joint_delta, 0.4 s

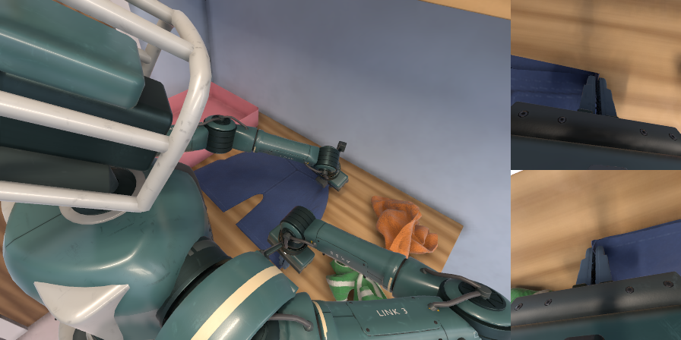R joints 84 43 -113 131 -112 69 -84, 299 -126 774, 1 7 -100, 6 100 7, 3. L joints 74 -8 -92 46 -129 66 58, 627 -53 777, 48 4 -88, -6 -99 -8, 4. Torso joints 331. Base. Camera 2 -289 1475, 50 48 -72, 70 -71 2

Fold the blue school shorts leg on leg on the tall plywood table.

R501504499505497501501497 L501499501497504502496496 B500500500
